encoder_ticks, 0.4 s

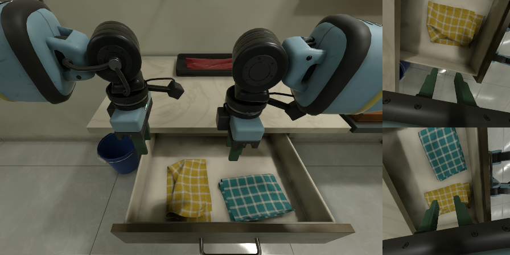R joints 134 30 -90 109 100 -93 -10, 464 -96 893, 0 -1 -100, -100 1 0, 30. L joints 142 31 -99 107 -75 86 -16, 480 111 899, 0 0 -100, -100 0 0, 34. Torso joints 297. Base. Head 0 45. Camera 229 0 1200, 71 0 -71, 0 -100 0
3575,2386,1027,3291,3188,995,1936,30,3665,2402,923,3266,1196,3029,1868,34,297,0,0,2048,2048,2559

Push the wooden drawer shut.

3570,2407,1018,3407,3181,1020,2029,19,3663,2402,921,3266,1194,3027,1868,34,299,0,0,2048,2048,2559
